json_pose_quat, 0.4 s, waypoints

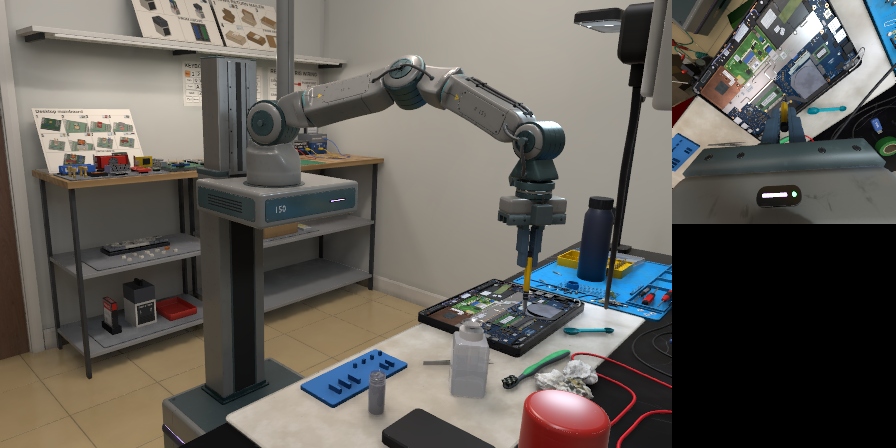R 745 70 130, 2 0 -100, 60 80 1, 10. Base. Camera 1150 -848 409, -69 69 -23, 70 71 2
{"arm": {"position": [0.745, 0.070, 0.130], "rotation": [0.007, 0.317, 0.949, 0.004], "gripper": 0.010}, "base": [0.000, 0.000, 0.000]}

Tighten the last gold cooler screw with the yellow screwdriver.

{"arm": {"position": [0.748, 0.072, 0.127], "rotation": [0.005, 0.691, 0.723, 0.006], "gripper": 0.000}, "base": [0.000, 0.000, 0.001]}
